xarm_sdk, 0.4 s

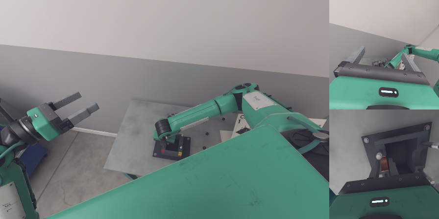R 409 -146 70, 9 -6 -99, -53 -85 1, 26. L 444 98 518, 47 -88 -12, -83 -48 27, 110. Base. Head -22 54. Camera 123 -27 824, 54 -22 -81, -37 -93 0
right.set_servo_cartesian([408.8, -145.9, 69.6, 179.7, -6.1, -31.8])
right.set_gripper_position(205)
left.set_servo_cartesian([444.1, 97.6, 517.7, 113.7, -72.6, 5.4])
left.set_gripper_position(850)
base.move(0.0, 0.0, 0.0)
head.move(-22.0, 54.0)

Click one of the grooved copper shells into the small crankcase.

right.set_servo_cartesian([409.4, -146.9, 74.9, 179.7, -6.1, -31.7])
left.set_servo_cartesian([444.0, 97.4, 517.7, 113.7, -72.6, 5.4])
base.move(0.1, 0.0, 0.0)
head.move(-22.1, 53.9)
